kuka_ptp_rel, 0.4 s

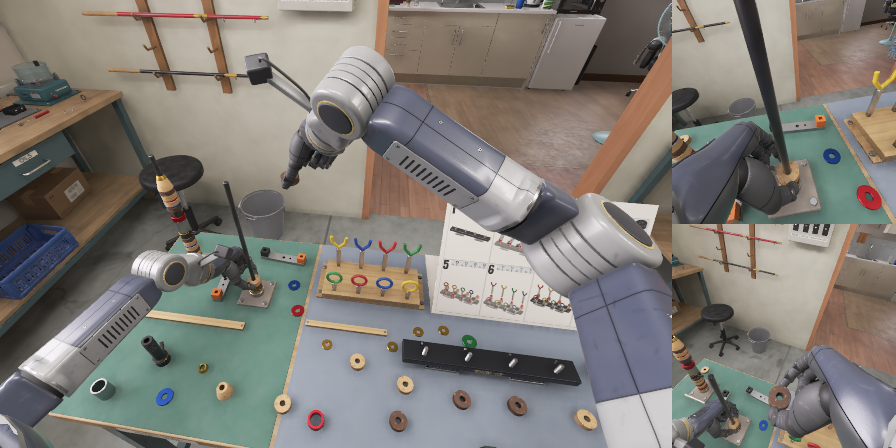R joints 0 93 -64 75 56 -81 80, 550 148 373, 0 47 -88, 100 0 0, 16, tips 15 24 125, 15 67 125, 7 44 67, -10 41 60, -21 40 54. L joints 74 53 -89 87 62 -45 28, 549 275 62, 8 -46 -88, -99 -17 0, 15, tips 14 -26 124, 15 -67 125, 7 -45 63, -10 -43 56, -22 -42 51. Torso joints 595. Base. Head 8 42. Camera 117 13 661, 74 10 -67, 13 -99 0

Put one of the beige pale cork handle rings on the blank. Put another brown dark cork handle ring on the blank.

R: PTP_REL {A1 -2.90, A2 0.41, A3 -0.38, A4 -2.85, A5 -0.82, A6 0.40, A7 0.20}
R: GRIP(1.1)
L: PTP_REL {A1 0.27, A2 0.14, A3 0.12, A4 -0.31, A5 0.77, A6 -0.02, A7 -0.84}
L: GRIP(0.4)
L: SET_thumb({thumb_x -1.3, thumb_y 4.9, thumb_z 1.6})
L: SET_index({index_x -1.1, index_y -5.8, index_z 1.9})
